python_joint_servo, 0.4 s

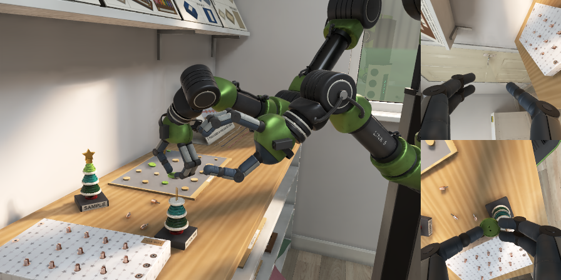R joints -39 35 75 -40 -97 -111, 588 102 952, 1 0 -100, -78 63 -1, 22, tips 0 -20 129, 12 19 130, -12 19 130. L joints 15 -16 144 0 -85 0, 507 338 1092, 96 26 -13, -13 -3 -99, 53, tips 0 35 145, 12 -35 146, -12 -35 146. Torso joints 641. Base. Camera 512 907 1265, -1 -96 -26, -100 0 4
right.servo_j([-0.685, 0.608, 1.305, -0.694, -1.701, -1.940])
right.gripper.move(0.022)
right.move_thumb(0.000, -0.020, 0.129)
right.move_index(0.012, 0.019, 0.130)
right.move_middle(-0.012, 0.019, 0.130)
left.servo_j([0.268, -0.275, 2.508, 0.001, -1.489, -0.003])
left.gripper.move(0.053)
left.move_thumb(0.000, 0.035, 0.145)
left.move_index(0.012, -0.035, 0.146)
left.move_middle(-0.012, -0.035, 0.146)
torso.move(0.641)
base.move(0.000, 0.000, 0.000)

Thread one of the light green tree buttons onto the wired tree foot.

right.servo_j([-0.765, 0.697, 1.130, -0.696, -1.677, -1.830])
right.gripper.move(0.007)
right.move_thumb(0.000, -0.015, 0.126)
right.move_index(0.012, 0.015, 0.129)
right.move_middle(-0.012, 0.015, 0.128)
left.servo_j([0.266, -0.276, 2.509, 0.001, -1.489, -0.003])
left.move_thumb(0.000, 0.036, 0.145)
left.move_index(0.012, -0.034, 0.146)
left.move_middle(-0.012, -0.034, 0.146)
